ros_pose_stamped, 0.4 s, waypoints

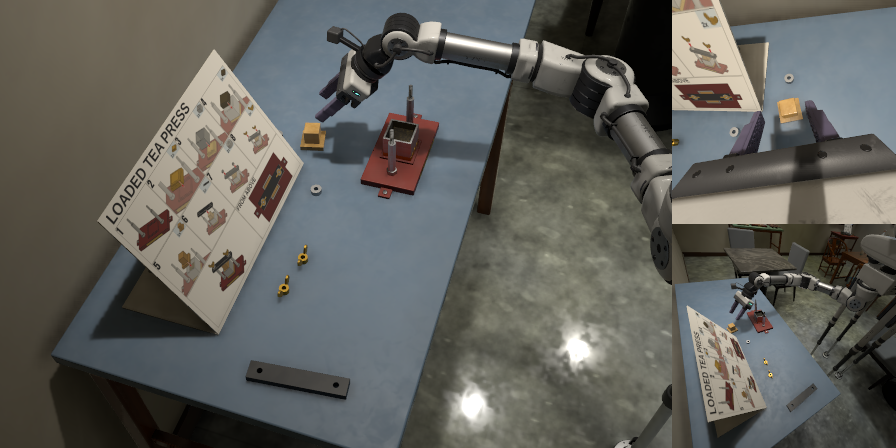R 951 -135 112, 60 28 -75, 41 -91 -1, 58. Base. Camera 315 787 1127, 35 -51 -78, -86 -51 -6
pose: {position: {x: 0.9507, y: -0.1346, z: 0.1122}, orientation: {x: -0.914, y: -0.195, z: -0.348, w: 0.080}}
gripper: {position: 0.0579}
base: {forward: 0.0000, left: 0.0000, turn_left: 0.000}

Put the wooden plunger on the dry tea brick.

pose: {position: {x: 0.9667, y: -0.1292, z: 0.0879}, orientation: {x: -0.911, y: -0.199, z: -0.352, w: 0.082}}
